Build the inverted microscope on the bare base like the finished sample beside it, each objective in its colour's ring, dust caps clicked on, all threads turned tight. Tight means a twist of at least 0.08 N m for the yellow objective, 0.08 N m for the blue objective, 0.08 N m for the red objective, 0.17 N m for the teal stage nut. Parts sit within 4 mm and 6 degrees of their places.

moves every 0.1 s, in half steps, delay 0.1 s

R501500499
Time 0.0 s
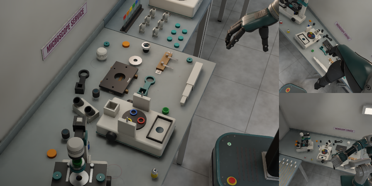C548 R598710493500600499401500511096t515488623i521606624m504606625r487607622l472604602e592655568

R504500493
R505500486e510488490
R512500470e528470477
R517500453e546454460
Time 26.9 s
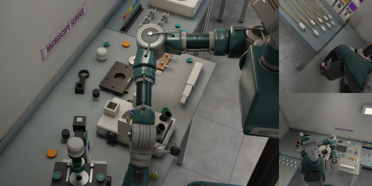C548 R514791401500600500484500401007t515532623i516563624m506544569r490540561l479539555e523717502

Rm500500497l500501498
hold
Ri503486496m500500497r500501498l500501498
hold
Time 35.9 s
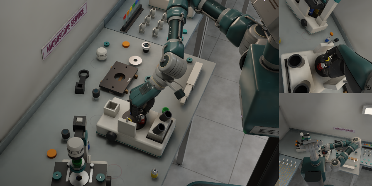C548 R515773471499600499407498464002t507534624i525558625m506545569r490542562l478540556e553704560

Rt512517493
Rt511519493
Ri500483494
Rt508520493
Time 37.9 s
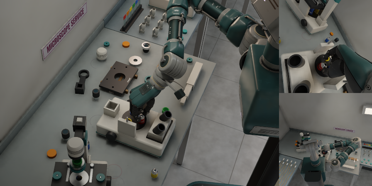C548 R515773471499600499407499464004t508533625i524559625m506545569r490542562l478540556e553704560

Rt511518493i497484493
Rt510519493
hold
Rt502500499i497501500
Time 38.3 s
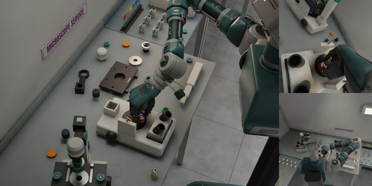C548 R515774471499600499407498464007t514531624i518561625m506545569r490542562l478540556e553704560

Rt502497499i498504500
Rt501496499i498505500
Rt498497500i502503500
Rt491500500i507500500
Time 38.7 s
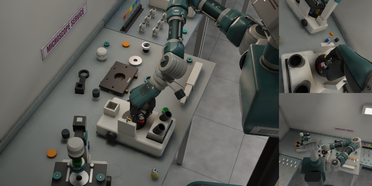C548 R515774471499600499407499464012t517528624i515565625m507545569r490542562l478540556e553704560

Rt486504500i512496500
Rt487507500i512494500
Rt494508500i506493499
Rt504512499i498489497
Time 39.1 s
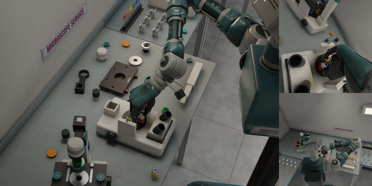C548 R515774471499600499407499464008t503531624i528563625m506545569r490542562l478540556e553704560

Rt512515498i493484495
Rt513516496i493484494
Rt515510498i494488496
Rt515511498i494488495
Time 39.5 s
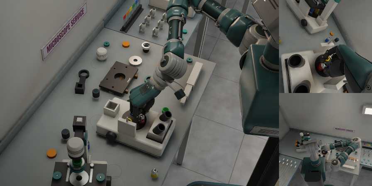C548 R515774471499600499407499464000t504537624i528556624m506545569r490542562l478540556e553704560

Rt514512496i493487494
Rt514514495
Rt513516494i494486493
Rt512517493
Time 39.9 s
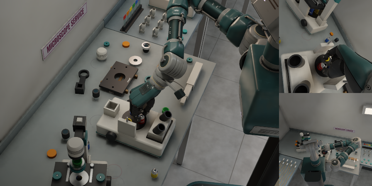C548 R515773471499600499407498464004t508533625i523559625m506545569r490542562l478540556e553704560

Rt511519493i497484493
hold
R503500497t508520493
Rt502498499i499503500
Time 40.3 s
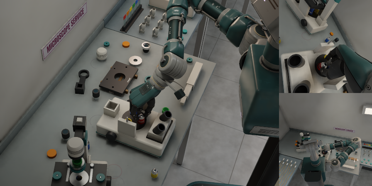C548 R515774471499600499407498464007t515531624i516561624m506545569r490542562l478540556e553704560

Rt501496499i499505500
Rt499496500i500505500
Rt493498500i505502500
Rt488502500i511498500
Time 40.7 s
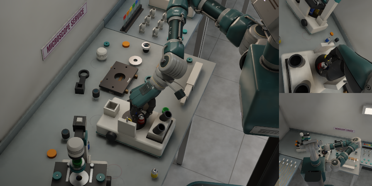C548 R515774471499600499407499464012t517528624i515566624m507545569r490542562l478540556e553704560

Rt486506500i513494500
Rt491507500i509493500
Rt500510499i501491498
Rt509514498i494486496
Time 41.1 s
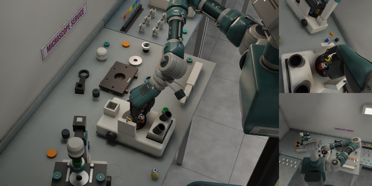C548 R515774471499600499407499464006t502532624i529561625m506545569r490542562l478540556e553704560

Rt513516497i492484494
Rt514511499i494488496
Rt514511498
Rt514512496i494488494
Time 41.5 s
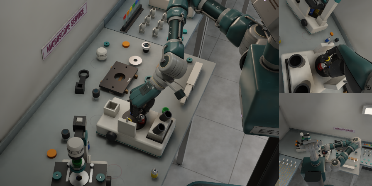C548 R515774471499600499407498464000t504536624i526557624m506545569r490542562l478540556e553704560

Rt514514495i494487493
Rt513515494
Rt512517493i496485493
Rt511518493
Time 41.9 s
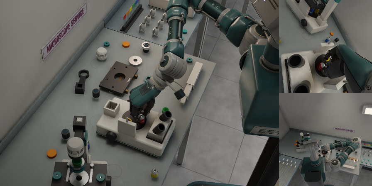C548 R515774471499600499407499464005t510532624i522560624m506545569r490542562l478540556e553704560

Rt510519493i498483494
hold
Rt502500499i498501500
Rt501496500i499504500
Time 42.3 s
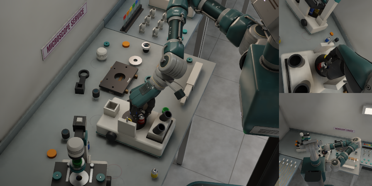C548 R515774471499600499407498464007t516531624i516562625m506545569r490542562l478540556e553704560

Ri500505500
Rt497498500i503503500
Rt490500500i509500500
Rt486504500i513495500
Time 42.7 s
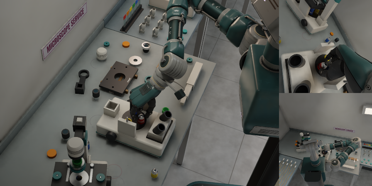C548 R515774471499600499407499464013t516528624i516567625m507545569r490542562l478540556e553704560

Rt487506500i511493500
Rt496509499i504492499
Rt506513498i496488497
Rt512516497i492484494
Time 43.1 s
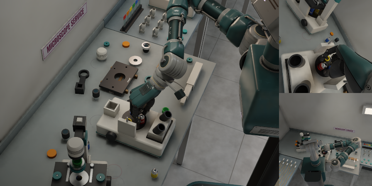C548 R515774471499600499407499464004t501533624i530560625m506545569r490542562l478540556e553704560

Rt515511498i494488495
Ri494488495
Rt514511497
Rt513513496i494487494
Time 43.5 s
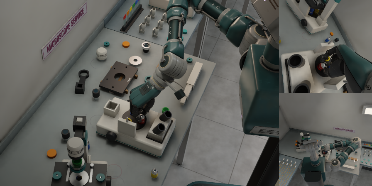C548 R515774471499600499407498464001t505535624i526558624m506545569r490542562l478540556e553704560

Rt513515495
Rt513516494i496485493
Rt512518493i496484493
hold
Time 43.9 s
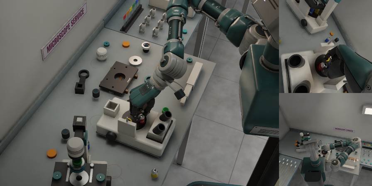C548 R515774471499600499407498464005t510532624i522560625m506545569r490542562l478540556e553704560

hold
Rt503500499i500501500
Rt502498499i500503500
Rt502496499i500505500
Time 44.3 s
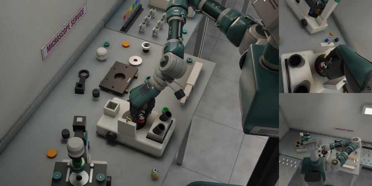C548 R515774471499600499407499464008t516530624i515562625m507545569r490542562l478540556e553704560

Rt499497500i501503500
Rt492499500i506501500
Rt486503500i511497500
Rt486507500i513494500
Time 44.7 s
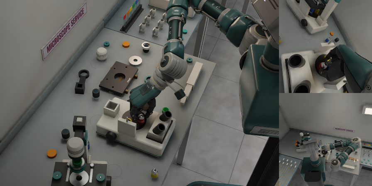C548 R515774471499600499407499464014t514527624i518566625m506545569r490542562l478540556e553704560

Rt492508500i507493499
Rt502511499i499490498
Rt510515498i493485496
Rt513516496i493484494
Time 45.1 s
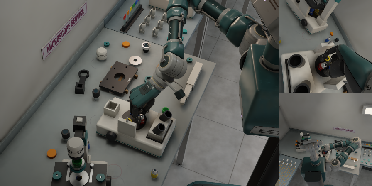C548 R515774471499600499407499464001t502536624i529558624m506545569r490542562l478540556e553704560

Rt514510498i494488495
Rt515511498
Rt515512497i494488494
Rt514514495
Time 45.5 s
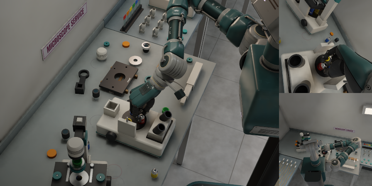C548 R515774471499600499407498464001t505535624i525558625m506545569r490542562l478540556e553704560

Ri495486493
Rt513517493
Ri496484493
Rt511519493
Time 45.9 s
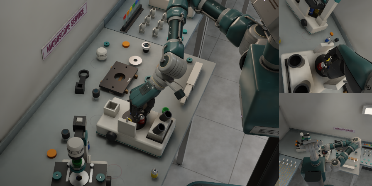C548 R515774471499600499407499464006t510532624i520561624m506545569r490542562l478540556e553704560

Ri500483494
Rt502499499i499502500
Rt502496499i500505500
Rt500496500
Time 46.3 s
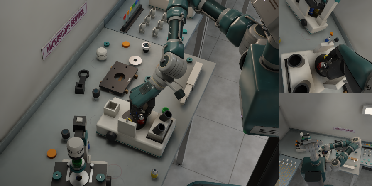C548 R515774471499600499407499464008t516531624i515563625m507545569r490542562l478540556e553704560

Rt495498500i504502500
R501500499t489501500i510499500
Rt486505500i513495500
Rt490507500i510493500
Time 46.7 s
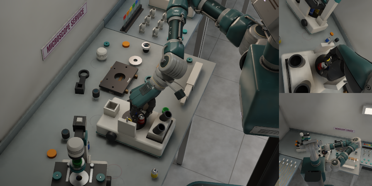C548 R515774471499600499407499464013t511527624i520566624m506545569r490542562l478540556e553704560

Rt498510500i502491499
Rt507514498i495487496
Rt512516496i492484494
Rt515511498i494488496
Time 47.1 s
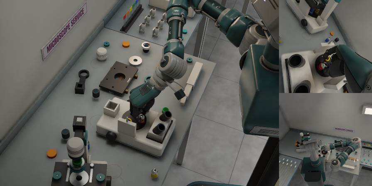C548 R515774471499600499407499464000t503536624i528557624m506545569r490542562l478540556e553704560

hold
Rt514512497i494488495
Rt513513496i494487494
Rt513515494i494486493
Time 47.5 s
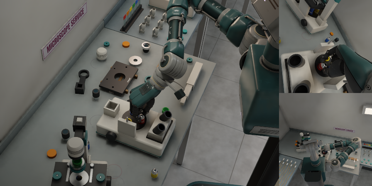C548 R515774471499600499407498464002t506534625i525558625m506545569r490542562l478540556e553704560

Rt513517493
Ri497484493
hold
Rt509520493
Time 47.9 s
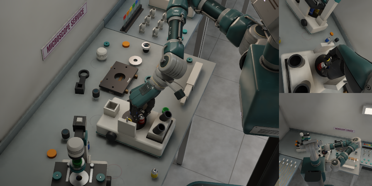C548 R515774471499600499407498464007t512531624i519561625m506545569r490542562l478540556e553704560

Rt503500499i498501500
Rt503497499i498504500
Rt502496499i498505500
Rt498497500i502503500
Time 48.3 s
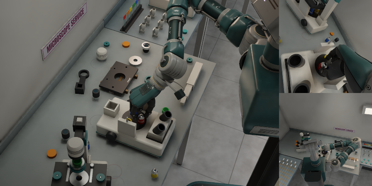C548 R515774471499600499407498464010t516529624i515564625m507545569r490542562l478540556e553704560

Rt491500500i508500500
Rt486504500i512496500
Rt487507500i512494500
Rt494508500i506493499
